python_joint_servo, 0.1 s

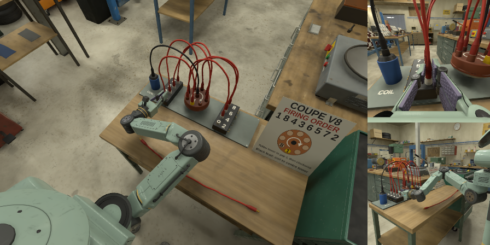R joints 24 110 -103 126 -160 98 114, 783 212 97, 99 -7 -11, -7 -100 0, 14. Torso joints 518. Base. Camera 320 -214 851, 42 27 -86, 53 -85 -1
arm.servo_j([0.423, 1.923, -1.799, 2.201, -2.792, 1.717, 1.982])
arm.gripper.move(0.014)
torso.move(0.518)
base.move(0.000, 0.000, 0.000)

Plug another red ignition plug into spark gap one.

arm.servo_j([0.430, 1.923, -1.785, 2.198, -2.767, 1.703, 1.971])
arm.gripper.move(0.000)
